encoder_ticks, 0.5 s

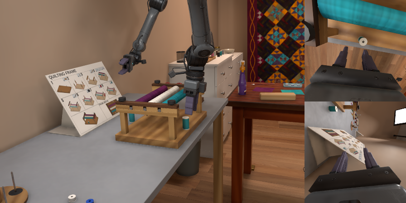R joints -2 54 -55 64 -4 67 100, 302 -322 1017, 41 90 -14, -14 22 96, 50. L joints 17 57 -118 107 20 -45 -121, 44 263 921, 12 -7 -99, -51 -86 0, 44. Torso joints 747. Base. Camera 293 1357 1262, -9 -96 -26, -99 11 -6
2028,2665,1426,2774,2004,2810,3186,50,2241,2699,708,3269,2278,1540,670,44,747,0,0,2048

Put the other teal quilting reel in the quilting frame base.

2117,2675,1273,2896,1993,2573,2992,50,2253,2864,641,3287,2334,1693,624,44,746,0,0,2048
